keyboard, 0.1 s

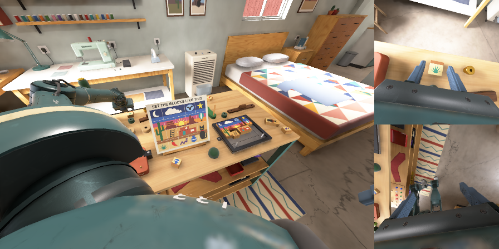R 375 252 33, 0 100 0, 77 0 -64, 110. L -400 512 677, -17 83 53, 95 0 30, 54. Base. Head 39 44. Camera 571, 0 69 72, 100 0 0

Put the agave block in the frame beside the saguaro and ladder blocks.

L> f8 w1
